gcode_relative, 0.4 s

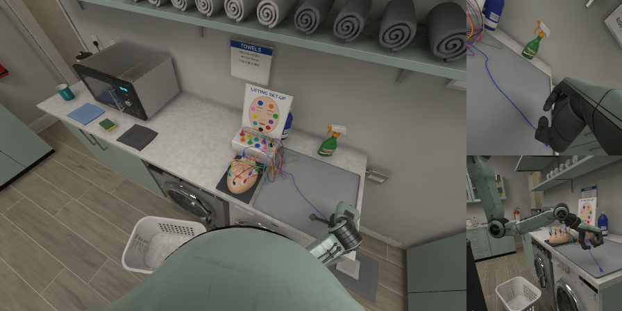R 429 -394 93, 7 -13 -99, 81 -56 14, 5, tips 22 39 129, 24 74 131, 8 52 89, -13 49 80. Base. Camera 104 8 912, 60 7 -80, 11 -99 0

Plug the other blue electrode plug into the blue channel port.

G91 G1 X-43.5 Y-57.4 Z-25.3 A6.6 B0.8 C-13.2 S4.6
